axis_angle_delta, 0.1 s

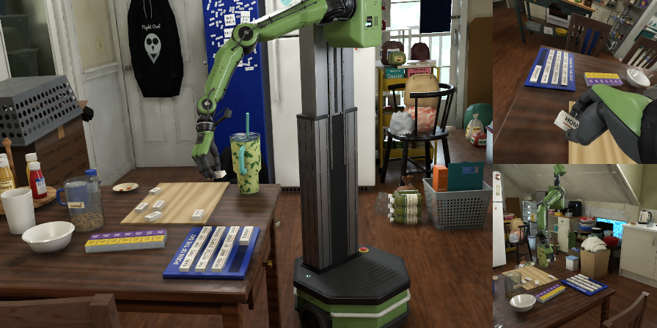R 57 -709 142, 14 27 -95, 35 -91 -21, 21, tips 15 28 125, 23 65 125, 6 64 126, -10 43 55. Base. Camera 1476 -1610 653, -78 57 -28, 60 79 -7

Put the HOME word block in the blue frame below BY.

position: -0.1 0.0 0.0; rotation: 0.23 -0.97 0.00 0.1; gripper: 0.7; thumb: 0.1 1.2 -0.3; index: -0.1 -0.6 -0.2; middle: -0.1 -0.7 -0.3; ring: 0.0 0.0 0.0
base: 5.0 -0.1 -3.0
